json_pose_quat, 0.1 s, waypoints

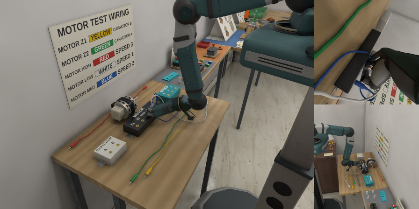R 498 193 890, 90 -20 -38, 19 98 -5, 0, tips 16 36 106, 19 57 108, 7 44 67. Camera -113 794 1492, 57 -60 -56, -72 -69 0
{"arm": {"position": [0.498, 0.193, 0.890], "rotation": [0.551, 0.067, 0.828, -0.073], "gripper": 0.000, "thumb": [0.016, 0.036, 0.106], "index": [0.019, 0.057, 0.108], "middle": [0.007, 0.044, 0.067]}}

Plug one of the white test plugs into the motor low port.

{"arm": {"position": [0.497, 0.193, 0.889], "rotation": [0.551, 0.066, 0.828, -0.073], "gripper": 0.011, "thumb": [0.018, 0.028, 0.108], "index": [0.017, 0.065, 0.107], "middle": [0.007, 0.044, 0.073]}}
